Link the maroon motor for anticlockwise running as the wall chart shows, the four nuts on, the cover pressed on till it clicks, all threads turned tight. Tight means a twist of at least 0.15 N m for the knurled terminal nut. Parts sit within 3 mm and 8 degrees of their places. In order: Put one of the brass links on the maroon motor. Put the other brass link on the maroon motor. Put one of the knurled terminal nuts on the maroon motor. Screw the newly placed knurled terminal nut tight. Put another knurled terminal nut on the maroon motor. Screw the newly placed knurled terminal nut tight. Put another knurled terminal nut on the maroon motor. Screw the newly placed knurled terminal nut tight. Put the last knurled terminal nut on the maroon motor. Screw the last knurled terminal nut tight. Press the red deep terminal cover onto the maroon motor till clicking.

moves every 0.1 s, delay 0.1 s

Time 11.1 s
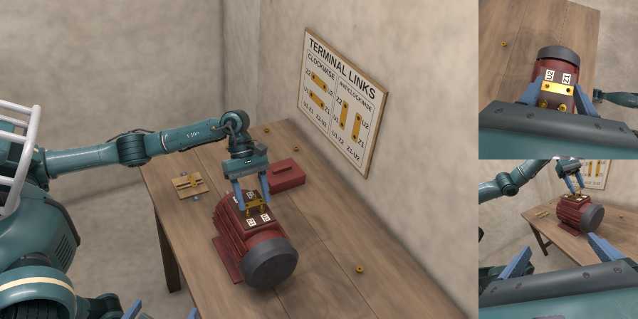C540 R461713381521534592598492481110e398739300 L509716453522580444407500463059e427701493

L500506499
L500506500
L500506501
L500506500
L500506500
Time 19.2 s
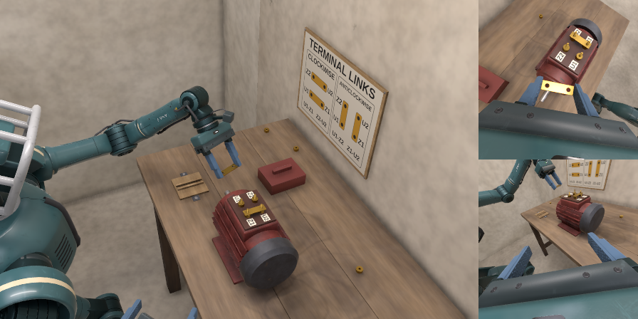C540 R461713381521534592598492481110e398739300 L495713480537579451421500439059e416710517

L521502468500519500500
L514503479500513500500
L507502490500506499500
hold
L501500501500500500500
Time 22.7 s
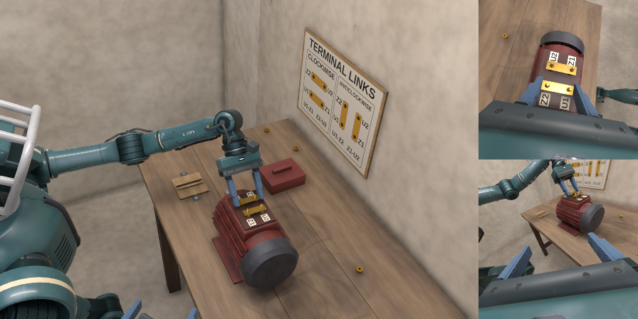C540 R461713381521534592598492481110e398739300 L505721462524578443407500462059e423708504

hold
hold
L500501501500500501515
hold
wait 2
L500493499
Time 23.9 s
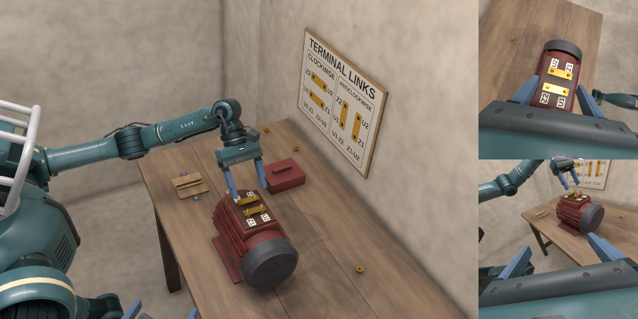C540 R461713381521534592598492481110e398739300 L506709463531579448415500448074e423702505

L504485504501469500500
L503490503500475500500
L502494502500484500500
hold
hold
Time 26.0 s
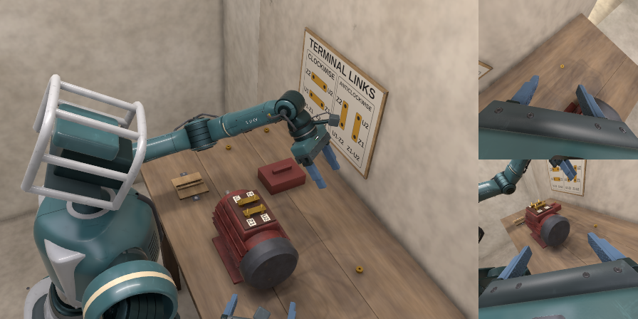C540 R512713384521534592598493481110e448739304 L557704468550580467444500417074e472701512

hold
hold
hold
hold
L499505512500497499488
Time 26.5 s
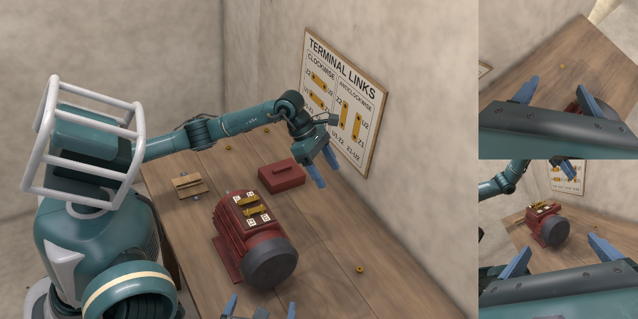C540 R511713384521534592598492481110e448739304 L557703468550580467444500417074e471701512

L499512525500494498500
L498519539500491498500
L498522547499488498500
L498524554499487497500
L497526556500487496500
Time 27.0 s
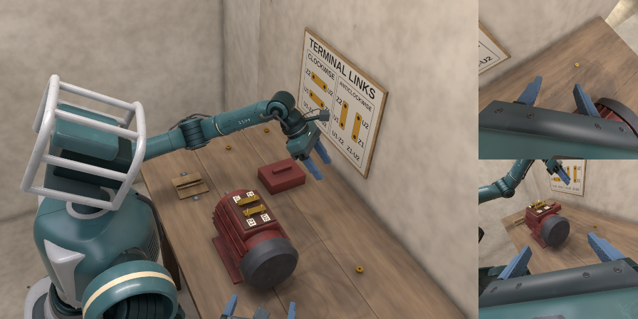C540 R511713384521534592598493481110e448739304 L556713488558577475459502409062e463709524

L497526557500486496500
L497526556500486497500
L497525556499486497500
L496526557500486497500e478519514
L496526558500486496500e478517513
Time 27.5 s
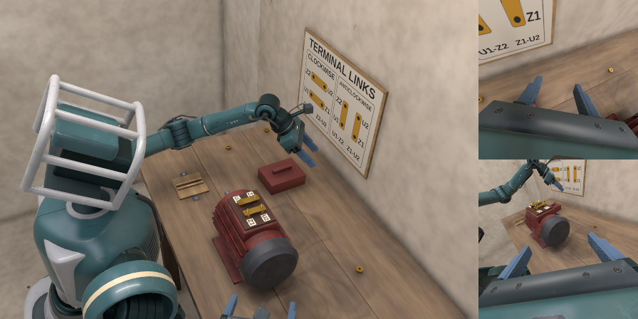C540 R511713384521534592598492481110e448739304 L555726518567573491484503401062e451719534

L496526557500486496500e481514511
L496525557500486497500
L496526556500486497500
L496526557500486496500
L495526558500486496500
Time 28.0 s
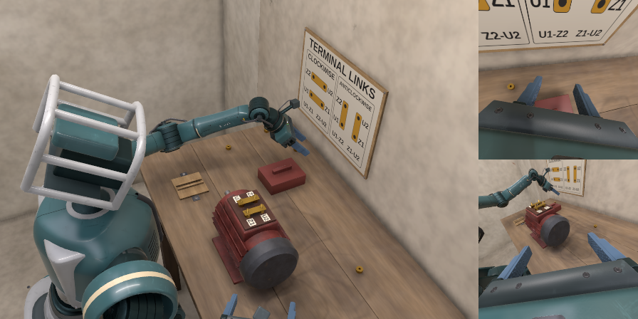C540 R511713384521534592598492481110e448739304 L553741551572568510512502401062e442725539

L496525557500486496500
L495526556500486497500
L496526550500488497500
L496526542500489497500
L498525525
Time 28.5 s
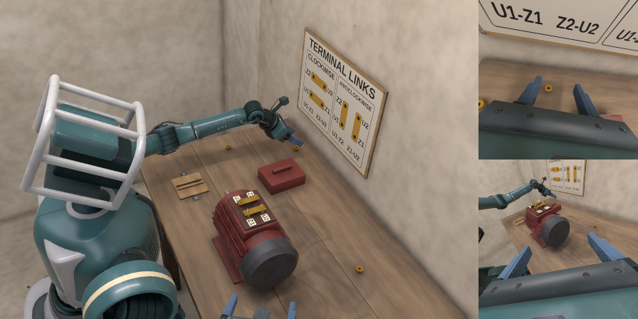C540 R511713384521534592598492481110e448739304 L551754575572565524532500405062e440728539

L499522510
L500513502
hold
hold
hold
hold
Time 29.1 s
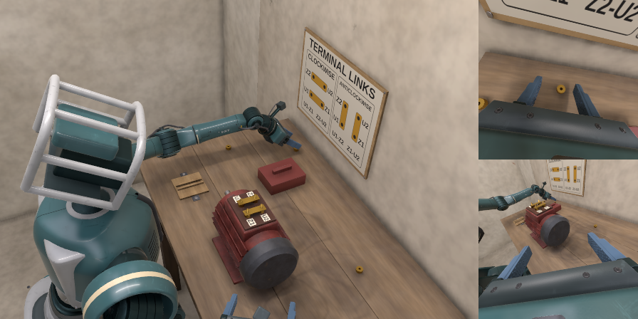C540 R511713384521534592598492481110e448739304 L551760578572564526534500406062e441729538

L504499497499500503500
L507499495498500505500
L508498495498500505500
L505499497499500505500
L503499498
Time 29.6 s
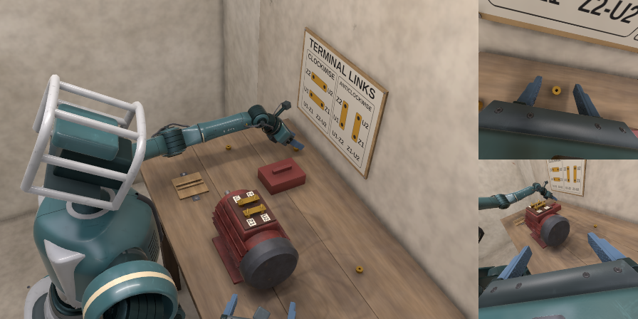C540 R511713384521534592598492481110e448739304 L554759576567570524534500406062e447726535

hold
hold
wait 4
L499500500
hold
hold
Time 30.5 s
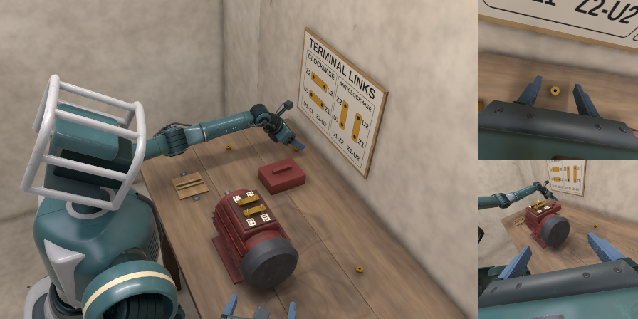C540 R511713384521534592598492481110e448739304 L554759576567570524534501406062e447725535

hold
L500509501499501500476
L500517501
L500520501
L500515500
L500509500
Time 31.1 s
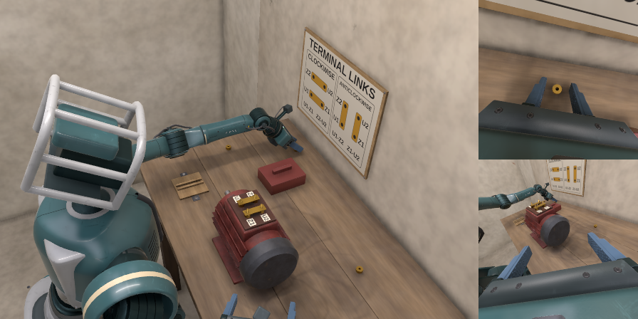C540 R511713384521534592598492481110e448739304 L554766576567571523533500406038e448727534

hold
hold
L500500500500500500462
hold
hold
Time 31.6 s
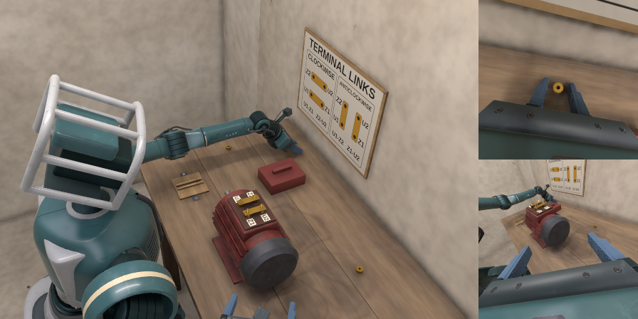C540 R511713384521534592598492481110e448739304 L554767576567571523533500406029e448728533

hold
hold
hold
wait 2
L500487498
L499474495500501501500
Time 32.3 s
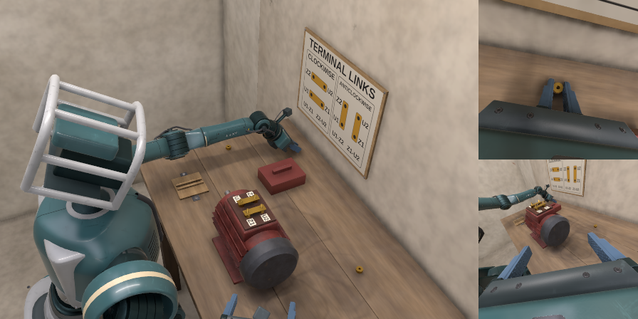C540 R511713384521534592598493481110e448739304 L554764576567571523533500405018e447727534

L495464482500506501500
L490463468500511500500
L486463457500515500500
L483464452499517500500
L483465449499518500500
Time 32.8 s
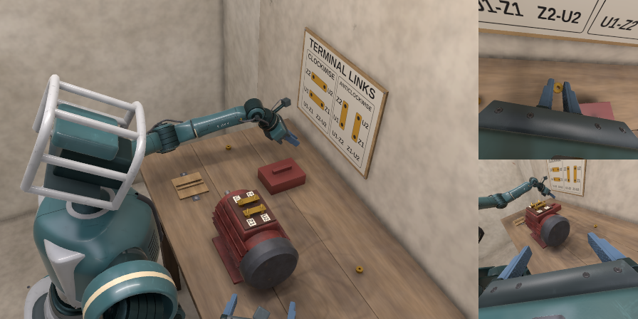C540 R511713384521534592598493481110e448739304 L548746559570571510514501401018e437726541

L483466449499519500500
L483466449499519501500
L482465449499518501500
L482464448499518500500
L481464448499518500500
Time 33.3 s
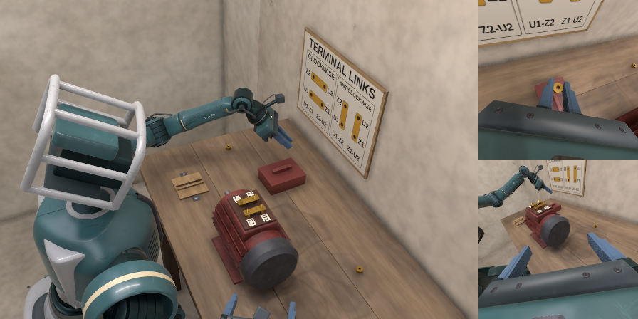C540 R511713384521534592598492481110e448739304 L538728533569571487482500402018e432722545

L481465448499518500500e506494499
L481467447499519500500
L481471445499519500500
L479475444499519500500
L478480441500519500500
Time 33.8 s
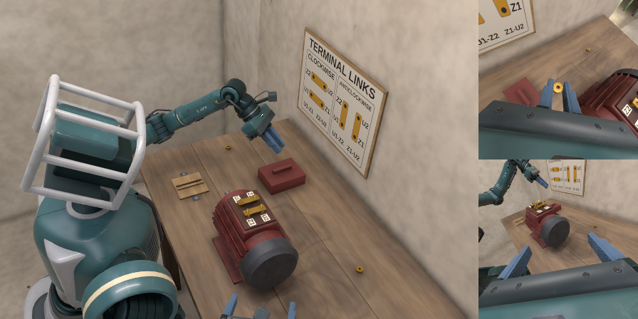C540 R511713384521534592598492481110e448739304 L527713505561571465451500413018e436719544

L477485441500519500500
L476491440499519500500
L476497441499518501500
L477501444499517501500
L480502449500515500500
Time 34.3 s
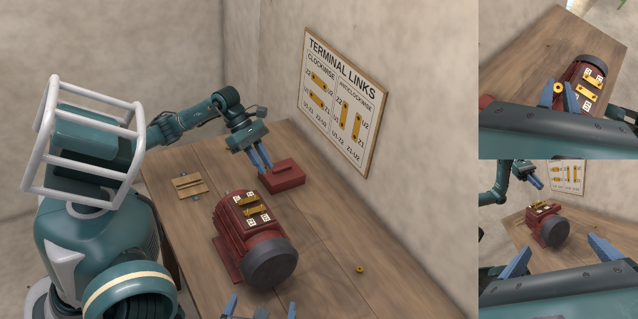C540 R511713384521534592598493481110e448739304 L515709475547571448426500433018e444719539

L484503461500512500500
L489502474499508500500
L494501487499504500500
hold
hold
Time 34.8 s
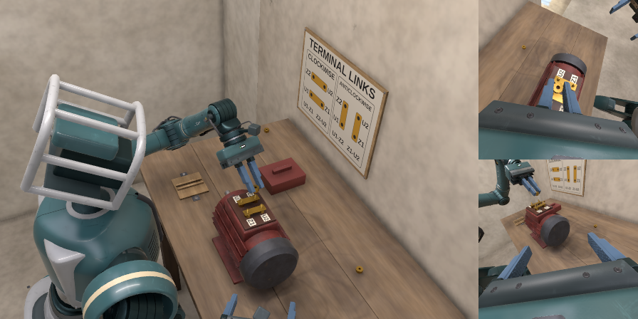C540 R511713384521534592598492481110e448739304 L509710463540571442418500443018e448720536

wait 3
L501501498
L502502496
L503503495
L503503496
L503503497
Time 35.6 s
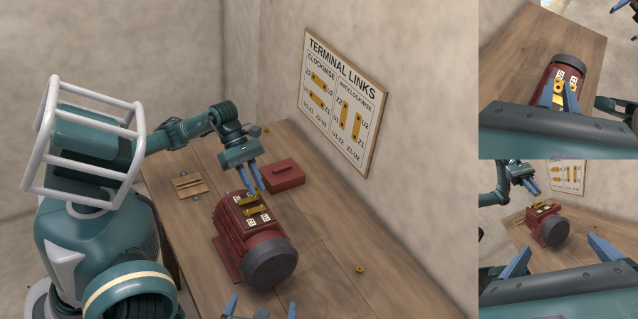C540 R511713384521534592598492481110e448739304 L510711461540571442418500443018e449720535

L503503496
L503503496
L502503496
L502503496
L502503495
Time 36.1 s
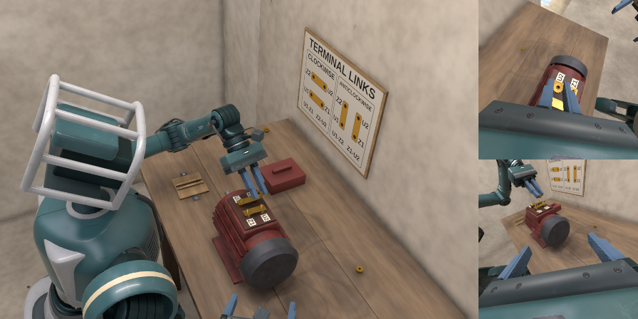C540 R511713384521534592598492481110e448739304 L512712459540571442418500443018e450721534

L503503495
L503502496
L503502496
L502503496
L502504497
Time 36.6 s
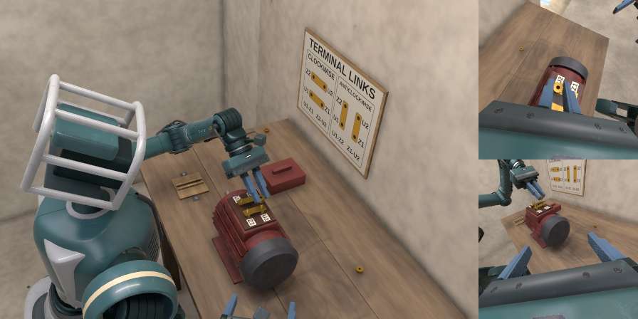C540 R511713384521534592598492481110e448739304 L513713457540571442418500443018e451722533

L501504497
L501505498
L501505499
L501506500
L500506500
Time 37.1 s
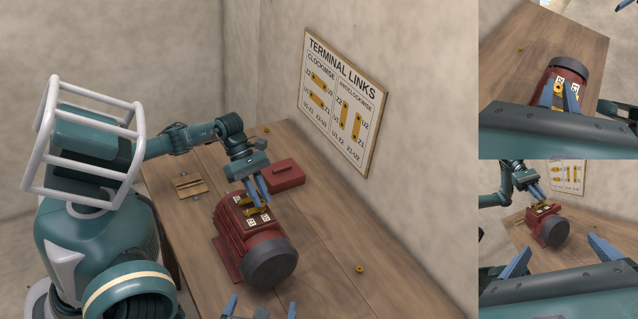C540 R511713384521534592598492481110e448739304 L513716456540571442418499443018e451723533

L500506500
L501506500
L501509500
L501500500
hold
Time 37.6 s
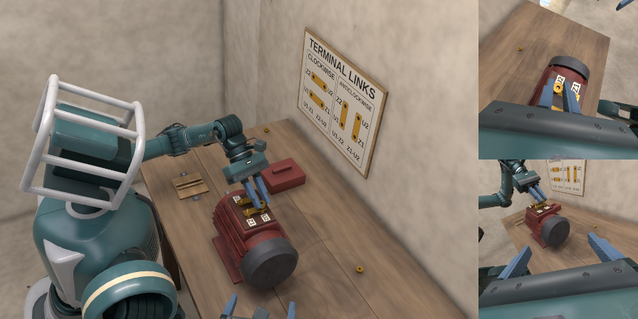C540 R511713384521534592598492481110e448739304 L513717456541570441418500443018e450724533

hold
hold
hold
hold
L501500500500500501511
hold
